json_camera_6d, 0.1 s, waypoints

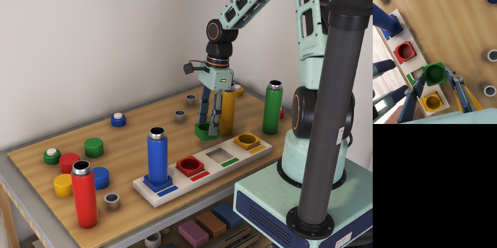R 64 -1 1467, -12 91 39, -41 -40 82, 58. Base. Camera 864, 1 -86 -52
{"arm": {"position": [0.064, -0.001, 1.467], "rotation": [-0.905, 0.056, -0.422, -0.407, -0.405, 0.819], "gripper": 0.058}, "base": [0.000, 0.000, 0.000]}

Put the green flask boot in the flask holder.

{"arm": {"position": [0.089, 0.029, 1.436], "rotation": [-0.821, 0.113, -0.560, -0.560, -0.354, 0.749], "gripper": 0.049}, "base": [0.000, 0.000, 0.000]}
